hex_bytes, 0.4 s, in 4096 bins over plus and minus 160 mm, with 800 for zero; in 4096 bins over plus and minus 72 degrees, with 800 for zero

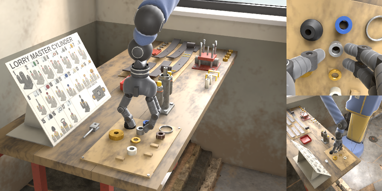R -1 587 1064, 1 100 1, 96 0 -27, 32, tips 0 -28 177, 15 27 178, -15 27 178. Base. Camera 629, 1 41 91, 100 -2 0

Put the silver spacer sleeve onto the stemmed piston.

83480A8D58047FC7E8C98800800800800800800800800800800800800
